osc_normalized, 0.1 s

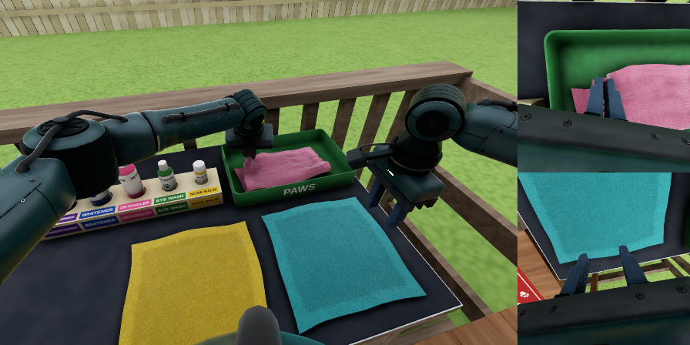R 413 -232 111, 1 0 -100, 97 25 1, 44. L 666 23 54, 45 0 -89, 1 -100 0, 4. Base. Head 0 42. Camera 113 0 481, 74 0 -67, 0 -100 0

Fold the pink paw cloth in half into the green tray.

[0.000, 0.000, 0.000, 0.000, 0.000, 0.000, 0.20, -0.022, -0.006, 0.023, 0.000, 0.000, 0.000, 0.93, 0.000, 0.000, 0.000, 0.000, 0.000]
